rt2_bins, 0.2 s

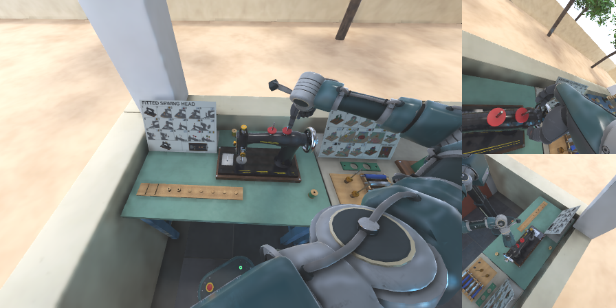R 444 -488 354, 1 -2 -100, 49 -87 2, 53, tips 15 13 124, 24 81 125, 6 81 125, -10 42 63, -22 40 58. Base. Head -27 53. Camera 118 -40 793, 53 -27 -80, -46 -89 0

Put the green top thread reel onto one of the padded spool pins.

0 103 129 115 128 128 122 114 128 128 128 128 128 128 128 128 128 128 128 129 128 128 128 128 128 128 128 128
